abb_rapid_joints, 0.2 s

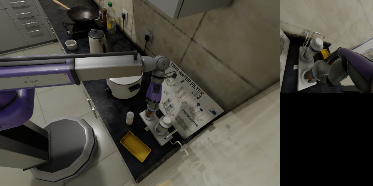R joints 8 90 252 -35 -102 106, 738 -202 192, 0 1 -100, -46 -89 -1, 33, tips 17 24 122, 24 73 123, 6 70 123, -8 30 74, -17 31 65. Torso joints 695. Base. Camera 474 -479 812, 28 49 -83, 93 -35 12
MoveAbsJ [7.7,89.9,251.6,-34.9,-101.6,105.7], vmax, fine, tool0;
g_MoveTo 32.8;
Set_thumb [17.0,23.6,121.8];
Set_index [24.0,72.6,123.0];
Set_middle [5.6,70.2,122.9];
Set_ring [-8.2,30.1,73.9];
Set_little [-16.6,31.3,64.8];
Set_torso [695.2];
Set_base [0.0,0.0,0.0];

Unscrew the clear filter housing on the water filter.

MoveAbsJ [7.8,89.8,199.9,-36.6,-85.6,84.4], vmax, fine, tool0;
g_MoveTo 17.2;
Set_thumb [19.1,62.6,103.8];
Set_index [21.0,49.6,118.0];
Set_middle [5.6,50.2,114.9];
Set_ring [-8.2,29.1,69.9];
Set_little [-15.6,30.3,60.8];
Set_base [0.1,0.0,0.0];
